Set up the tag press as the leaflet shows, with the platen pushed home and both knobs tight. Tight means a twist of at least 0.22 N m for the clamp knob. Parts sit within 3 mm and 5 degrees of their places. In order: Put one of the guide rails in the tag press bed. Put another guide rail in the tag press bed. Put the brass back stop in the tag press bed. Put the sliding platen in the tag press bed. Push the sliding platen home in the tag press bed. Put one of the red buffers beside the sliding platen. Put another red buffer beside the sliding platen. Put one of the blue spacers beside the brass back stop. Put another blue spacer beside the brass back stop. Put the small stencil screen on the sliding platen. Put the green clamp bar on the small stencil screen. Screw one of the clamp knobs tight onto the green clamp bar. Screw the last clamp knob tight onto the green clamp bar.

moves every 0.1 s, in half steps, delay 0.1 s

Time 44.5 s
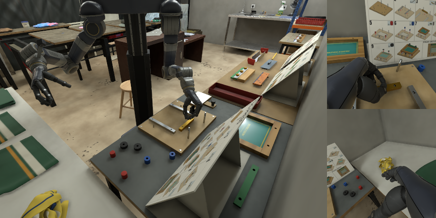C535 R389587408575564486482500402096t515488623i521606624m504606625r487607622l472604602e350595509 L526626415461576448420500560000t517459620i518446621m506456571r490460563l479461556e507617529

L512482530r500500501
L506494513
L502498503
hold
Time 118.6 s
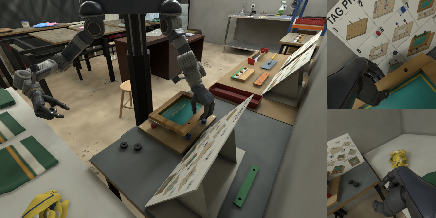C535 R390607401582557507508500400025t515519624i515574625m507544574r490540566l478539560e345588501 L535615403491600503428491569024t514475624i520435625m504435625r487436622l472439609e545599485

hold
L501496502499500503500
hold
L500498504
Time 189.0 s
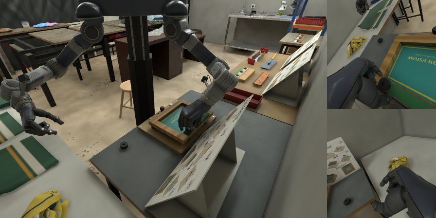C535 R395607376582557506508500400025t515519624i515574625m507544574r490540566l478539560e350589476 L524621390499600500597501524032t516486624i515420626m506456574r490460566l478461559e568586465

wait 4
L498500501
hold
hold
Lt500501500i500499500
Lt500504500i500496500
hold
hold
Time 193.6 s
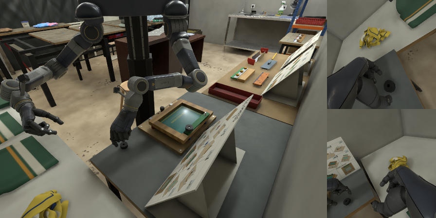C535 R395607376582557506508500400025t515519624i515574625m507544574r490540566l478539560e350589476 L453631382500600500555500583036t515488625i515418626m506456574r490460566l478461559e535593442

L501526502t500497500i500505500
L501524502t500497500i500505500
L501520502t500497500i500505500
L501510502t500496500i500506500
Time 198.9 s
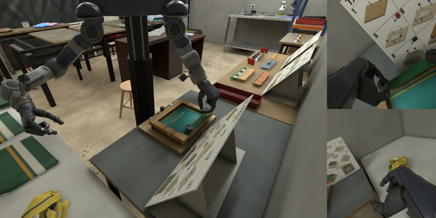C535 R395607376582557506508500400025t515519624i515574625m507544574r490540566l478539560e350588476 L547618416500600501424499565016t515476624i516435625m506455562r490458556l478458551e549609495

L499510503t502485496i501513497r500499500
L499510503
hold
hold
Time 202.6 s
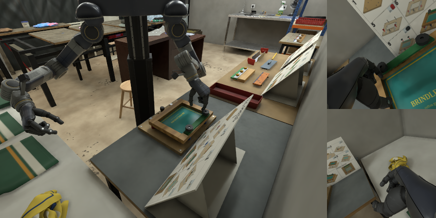C535 R395607376582557506508500400025t515519624i515574625m507544574r490540566l478539560e350589476 L540620427500600500424500565034t515492624i515428625m506457574r490460566l479461559e551607506

L519502474i499484500
L506502468i500483500
L491502468i501488499
L480500475i502495500
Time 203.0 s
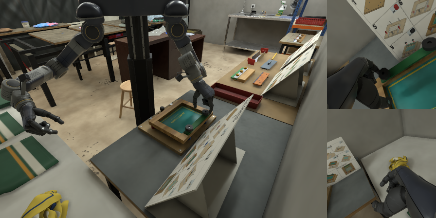C535 R395607376582557506508500400025t515519624i515574625m507544574r490540566l478539560e350589476 L543621422500600500423500564043t515492624i512411625m506457575r490460566l479461559e551608502

L475498487i502501500
L474498500i501505501
L476500510i501507501e497500492
L479500520i500508501
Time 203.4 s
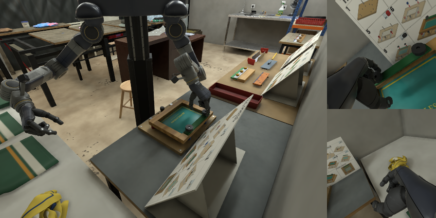C535 R395607376582557506508500400025t515519624i515574625m507544574r490540566l478539560e350589476 L538621419500600500424500565045t515492624i515407625m506457575r490460566l479461559e549609497

L485500528i500511501
L495500534i498513501
L509500537i498514500
L526500533i497510499
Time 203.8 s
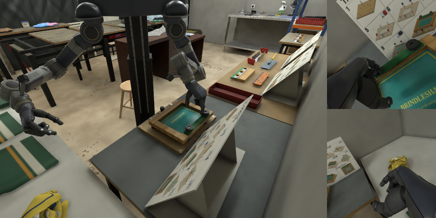C535 R394608376582557506508500400025t515519624i515574625m507544574r490540566l478539560e350589476 L534621423500600499425500566040t515492624i518416626m506457575r490460566l479461559e549609499

L535502523i497502499
L535504507i496497500
L532502494i496493500
L527502483i497489501
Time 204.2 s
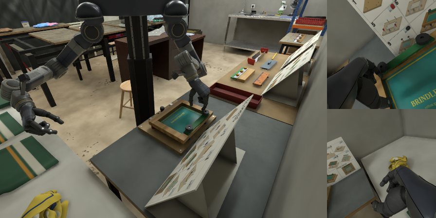C535 R395607376582557506508500400025t515519624i515574625m507544574r490540566l478539560e350589476 L540621427500600500424500565034t515492624i515428625m506457574r490460566l479461559e552606506

L519502474i498485501
L506502468i499483500
L490502466i500486499
L481502474i502494499
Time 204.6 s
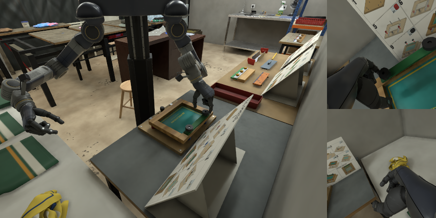C535 R395607376582557506508500400025t515519624i515574625m507544574r490540566l478539560e350588476 L543621422500600500423500564042t515492624i512412625m506457574r490460566l479461559e552607503

L474498485i502499500
L474498500i502504501
L474500511i501507501
L479500520i501509501
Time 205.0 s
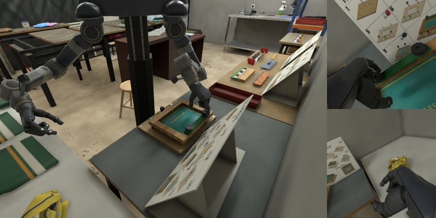C535 R395607376582557506508500400025t515519624i515574625m507544574r490540566l478539560e350588476 L538621419500600500424500565045t515492624i515406625m506457575r490460566l479461559e550608497

L485500526i500512501
L497500533i498514500e509494522
L509500537i498513500
L526500533i496509499
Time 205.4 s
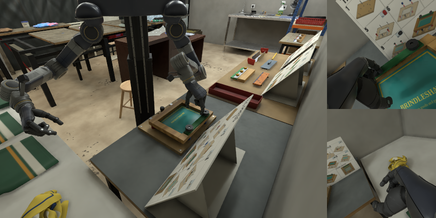C535 R394608376582557506508500400025t515519624i515574625m507544574r490540566l478539560e350589476 L534621423500600500425500566040t515492624i518418626m506457575r490460566l479461559e550608499

L533502522i497501500
L538502507i497496500
L535502495i497493501
L527502483i498489501
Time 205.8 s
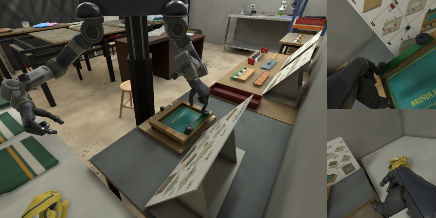C535 R395607376582557506508500400025t515519624i515574625m507544574r490540566l478539560e350589476 L540621427500600500424500565035t515492624i515427625m506457574r490460566l479461559e553606506

L519502474i499486501
L506502468i500485500
L495502465i501488499e484512467
L508500467e487510472
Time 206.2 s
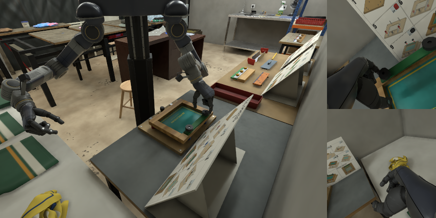C535 R395607376582557506508500400025t515519624i515574625m507544574r490540566l478539560e350589476 L544621422500600500423500564042t515492624i512412625m506457574r490460566l479461559e553606503

L522496472i502500500e502500480
L522494486i501504500
Li501505500
hold
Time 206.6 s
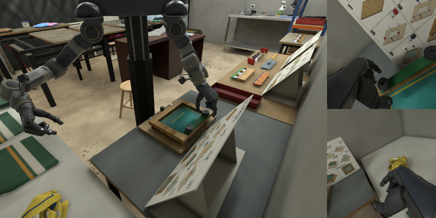C535 R395607376582557506508500400025t515519624i515574625m507544574r490540566l478539560e350588476 L546621416500600500424500565043t515492624i515412625m506457575r490460566l479461559e552607498

hold
hold
hold
L499502503
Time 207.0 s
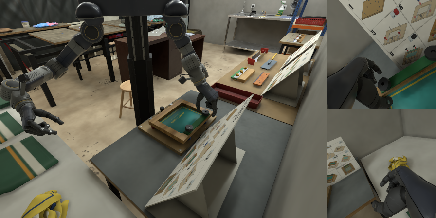C535 R395607376582557506508500400025t515519624i515574625m507544574r490540566l478539560e350588476 L546621416500600500424500565041t515492624i515414625m506457575r490460566l479461559e552607498

hold
hold
L501500502
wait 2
L486500516
L471502525
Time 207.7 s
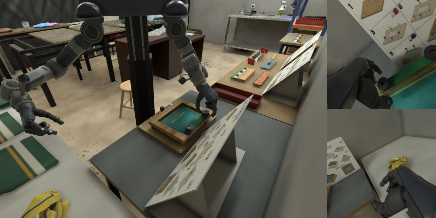C535 R395607376582557506508500400025t515519624i515574625m507544574r490540566l478539560e350588476 L546621416500600500424500565041t515492624i515414625m506457575r490460566l479461559e552607498

L469502515
L471500499
L471500499i500504501
L471500506i501507501
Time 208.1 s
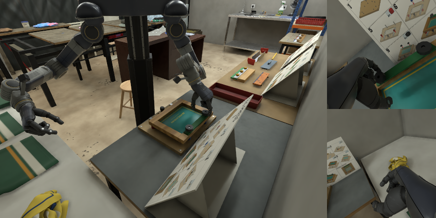C535 R395607376582557506508500400025t515519624i515574625m507544574r490540566l478539560e350588476 L541621419500600500424500565044t515492624i514409624m506457575r490460566l479461559e549609498

L473500517i501510501
L481500526i500513501
L494500532i499514501
L508500535i498512500
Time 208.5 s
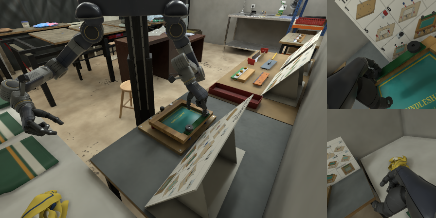C535 R395607376582557506508500400025t515519624i515574625m507544574r490540566l478539560e350588476 L535621420500600499425500566043t515492624i518410625m506457575r490460566l479461559e548609498

L522502531
L528502522i497500500
L532502510i497496500
L532502499i497492500
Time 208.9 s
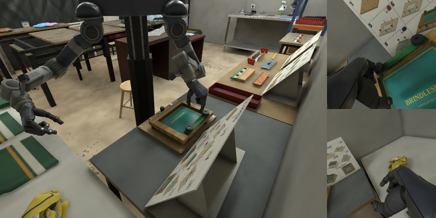C535 R395607376582557506508500400025t515519624i515574625m507544574r490540566l478539560e350588476 L537621426500600499424500565036t515492624i516425625m506457575r490460566l479461559e550607505

L529502489i498489500
L525502480i499486500
L514502470i500483500
L501502464i500485499
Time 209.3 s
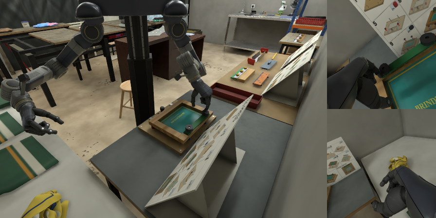C535 R395607377582557506508500400025t515519624i515574625m507544574r490540566l478539560e350588476 L543621426500600500423500564036t515492624i513424625m507457574r490460566l479461559e551607506

L485502469i502492499
L478500481i503497500
L475498494i501503501
L474498504i501507501
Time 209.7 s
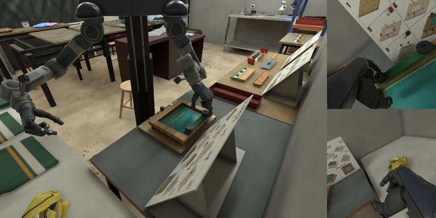C535 R395608376582557506508500400025t515519624i515574625m507544574r490540566l478539560e350588476 L541622419500600500424500565045t515492624i514407624m506457575r490460566l479461559e550608499

L477498512i500508501
L477500517i500511501
L474498511i499513501
L477496500i498514500
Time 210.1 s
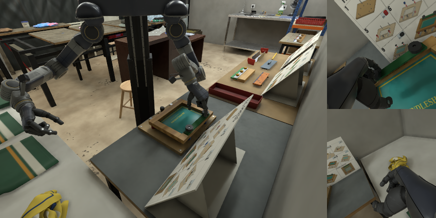C535 R395607376582557506508500400025t515519624i515574625m507544574r490540566l478539560e350588476 L536622420500600500424500565045t515492624i517406625m506457575r490460566l479461559e548609498

L506496480
L542500465i500499500
L565502480i500495500
L571500505
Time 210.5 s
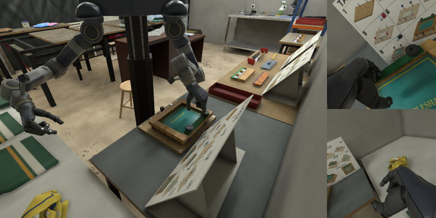C535 R395607376582557506508500400025t515519624i515574625m507544574r490540566l478539560e350588476 L537621416500600500424500565039t515492624i515420625m506457575r490460566l479461559e548610493

L546498514
L515498509
hold
hold
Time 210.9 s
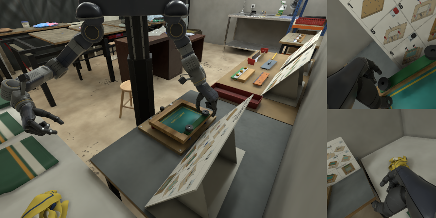C535 R395607376582557506508500400025t515519624i515574625m507544574r490540566l478539560e350588476 L546621417500600500424500565041t515492624i515415625m506457575r490460566l479461559e549609499

hold
hold
L501498502t500495500i500505500
L501496502
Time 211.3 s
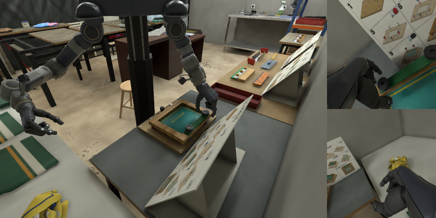C535 R395607376582557506508500400025t515519624i515574625m507544574r490540566l478539560e350588476 L546621416500600500424500565041t515492624i515415625m506457575r490460566l479461559e549609499

Lt500495500i500505500
Lt500496500i500505500
Li500505500
Lt500497500i500505500
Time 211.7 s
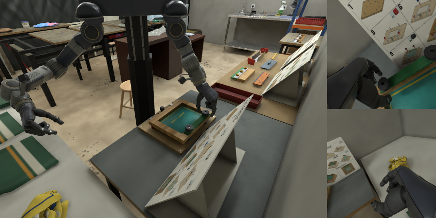C535 R395607376582557506508500400025t515519624i515574625m507544574r490540566l478539560e350588476 L546621416500600500424500565033t515486624i515421625m506457575r490460566l479461559e549609498

L501500502t500496500i500505500
Lt500496500i500505500
Lt500496500i500505500
Lt500496500i500505500
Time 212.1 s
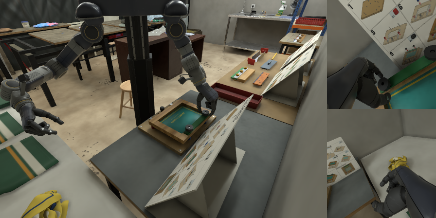C535 R395607376582557506508500400025t515519624i515574625m507544574r490540566l478539560e350588476 L546621416500600500424500565025t515482624i515427625m506457574r490460566l479461559e549609498

Lt500496500i500505500
L502502503t500496500i500505500
Lt500495500i501500500e506496499
Lt500495500i500499500
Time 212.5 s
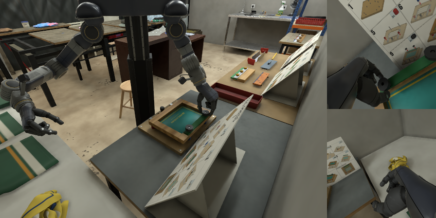C535 R395607376582557506508500400025t515519624i515574625m507544574r490540566l478539560e350588476 L546621416500600500424500565019t515478624i515431626m506457574r490460566l479461559e549609498

Lt500499500i500503500
Lt501487497i502517496m500500498r500500499l500499499
Lt502474491i504530489m500500497r500500497l500500498
Lt504465486i507537483m500500497l501500497
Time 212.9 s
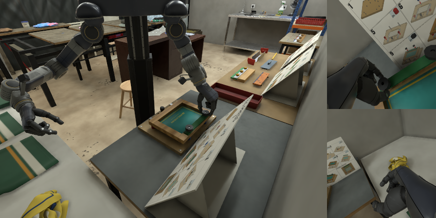C535 R395607376582557506508500400025t515519624i515574625m507544574r490540566l478539560e350589476 L546621416500600500424500565016t515475625i515432626m506457574r490460566l479461559e550608498

Li507535484m500500497r500500497l501500497
Lt503465486i507536484m500500497r500500497
Lm500500497r500500497l500500498
Lm500500497r500500497l500500498
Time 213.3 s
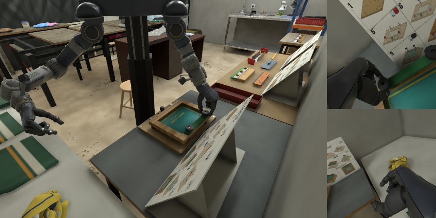C535 R395607376582557506508500400025t515519624i515574625m507544574r490540566l478539560e350589476 L547621416500600500424500565014t516474624i515433625m507456570r490460562l479461556e550608498

hold
Li507536483m500500497r500499497l500499498
hold
L499500503500504500500m500500497l500499498
L499500503500524500500m500500497r499499499l500499499
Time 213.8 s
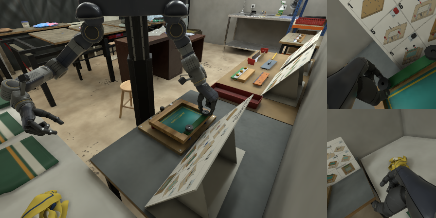C535 R395607376582557506508500400025t515519624i515574625m507544574r490540566l478539560e350589476 L547621416500600500424500565014t516474624i515434625m507456566r491459558l479460552e550608498

L499498503500544500500
L499498503500554500500
L499500503500556500500m500499499r500499499l500499499e533470545
L499500503500556500500
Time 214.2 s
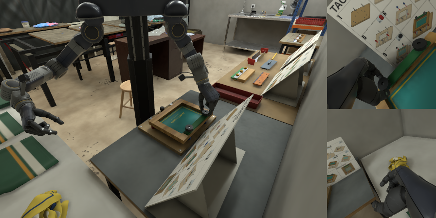C535 R395607376582557506508500400025t515519624i515574625m507544574r490540566l478539560e350589476 L547621416501600500449500586014t516474624i515433625m507456563r490459557l478459552e553606505

L499498503501556502500
L498498501499556503500
L498500501498556501500
L497500502500556500500
